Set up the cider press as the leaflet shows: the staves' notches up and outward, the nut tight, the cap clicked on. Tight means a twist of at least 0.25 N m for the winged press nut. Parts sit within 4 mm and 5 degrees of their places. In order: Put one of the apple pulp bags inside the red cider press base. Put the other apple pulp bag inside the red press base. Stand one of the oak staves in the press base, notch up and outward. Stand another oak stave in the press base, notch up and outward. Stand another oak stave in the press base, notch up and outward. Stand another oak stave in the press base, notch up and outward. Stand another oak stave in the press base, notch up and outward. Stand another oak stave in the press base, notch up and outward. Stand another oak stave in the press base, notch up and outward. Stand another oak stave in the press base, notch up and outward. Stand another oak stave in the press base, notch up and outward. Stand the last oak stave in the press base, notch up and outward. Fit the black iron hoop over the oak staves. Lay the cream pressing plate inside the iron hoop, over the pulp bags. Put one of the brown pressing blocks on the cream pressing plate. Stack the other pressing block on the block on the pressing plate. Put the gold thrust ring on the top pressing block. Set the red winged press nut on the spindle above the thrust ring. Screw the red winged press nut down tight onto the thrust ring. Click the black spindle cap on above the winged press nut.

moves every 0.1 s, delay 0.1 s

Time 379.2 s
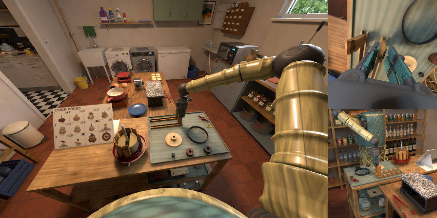C540 R535651412500600500515500401008e613530346 E492540

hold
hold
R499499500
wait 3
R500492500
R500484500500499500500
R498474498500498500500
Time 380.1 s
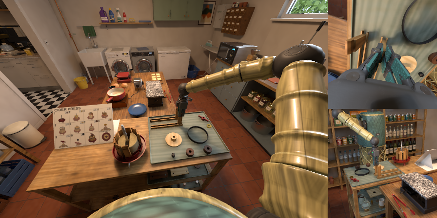C540 R535649412500600500515500401008e614528345 E492540

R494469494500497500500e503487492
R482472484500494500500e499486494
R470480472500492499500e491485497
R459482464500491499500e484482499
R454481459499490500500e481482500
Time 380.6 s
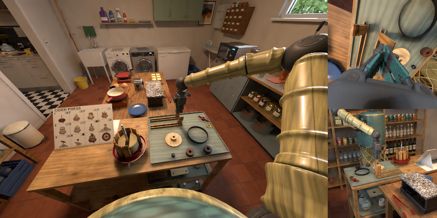C540 R526635403500600501525500403000e611519342 E492540

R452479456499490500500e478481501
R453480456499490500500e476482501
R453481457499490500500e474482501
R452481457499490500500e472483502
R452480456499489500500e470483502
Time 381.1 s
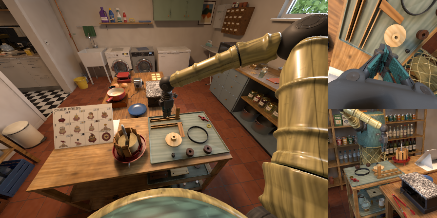C540 R500624380501600500543500410000e597509343 E492540

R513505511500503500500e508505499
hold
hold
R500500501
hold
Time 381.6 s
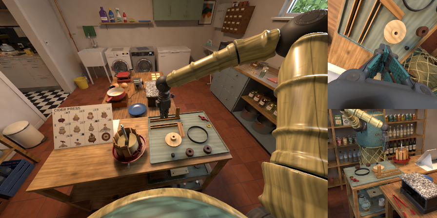C540 R500625380500600500542500409000e596510341 E492540

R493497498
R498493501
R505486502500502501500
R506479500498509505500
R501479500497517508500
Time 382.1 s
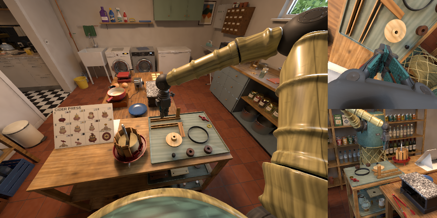C540 R501620380500600500540500408000e601507339 E492540

R505495503497523510500e528507491
R514513507498527513500e534515492
R521525509499530515500e538517489
R523529510501533516540e537515486
R521529510503534516540e532508484
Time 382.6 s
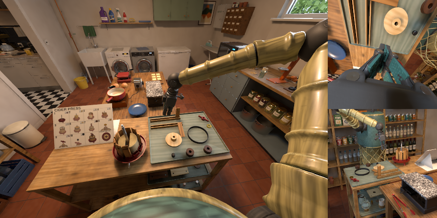C540 R507624383477597502491500400000e618514334 E492540

R519526508505532515540
R516521506505525511535e498482488
R513516505505519508500e486476493
R511514505505517506500e493488497
R510514503504516506500e513513500
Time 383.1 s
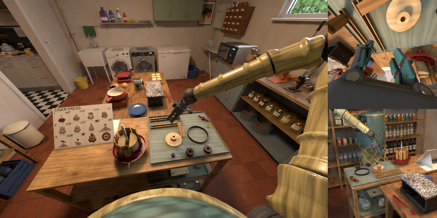C540 R517636388462589526444501417054e621508329 E492540

R512515504504516506500e534540501
R513515506506517506500e542553500
R512514506507517505500e539555499
R511514505507518505500e533555499
R513517507508521505500
